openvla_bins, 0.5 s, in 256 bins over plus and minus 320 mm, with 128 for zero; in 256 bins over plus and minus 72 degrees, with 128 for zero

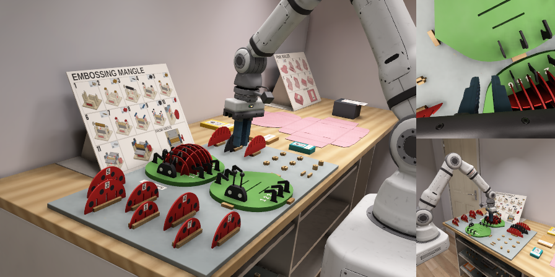R 90 9 1232, -9 96 28, -78 10 -61, 16. Base. Camera 459, 10 -95 -28

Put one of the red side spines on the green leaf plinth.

140 116 162 124 180 143 91 128 128 128
